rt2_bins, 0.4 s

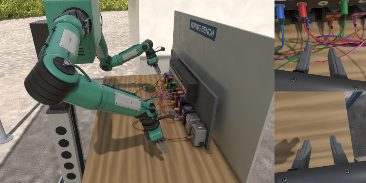R 431 -453 174, 42 0 -91, 0 -100 0, 36. L 520 218 254, 40 -11 -91, -26 -97 0, 30. Base. Camera 280 -1105 755, 6 90 -44, 100 -7 -2

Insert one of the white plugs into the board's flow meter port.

0 128 128 128 128 128 128 171 114 201 126 127 128 109 184 128 128 128
